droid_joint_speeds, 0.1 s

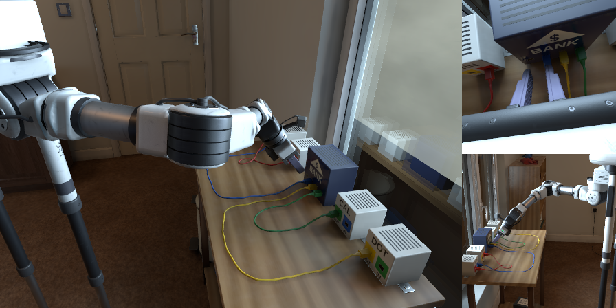R joints 16 91 -105 103 -130 63 -101, 775 334 82, 57 24 -79, 38 -93 -1, 22. Torso joints 631. Base. Camera 714 -459 538, -16 87 -47, 98 18 0

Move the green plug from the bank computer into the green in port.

[0.47, -0.01, -0.03, 0.10, 0.01, -0.23, -0.30, 0.80, -0.009, 0.000, 0.000, 0.00]
